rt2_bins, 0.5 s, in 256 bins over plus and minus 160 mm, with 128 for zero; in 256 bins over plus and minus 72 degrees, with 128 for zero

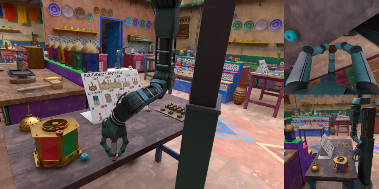R 166 210 41, 0 0 -100, -100 -6 0, 19, tips 0 -16 152, 17 10 152, -15 8 152. Base. Camera -156 685 466, 40 -87 -29, -90 -43 6

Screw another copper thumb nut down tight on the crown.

0 128 128 128 128 128 128 248 128 128 128 128 128 128 128 128 128 171 127 122
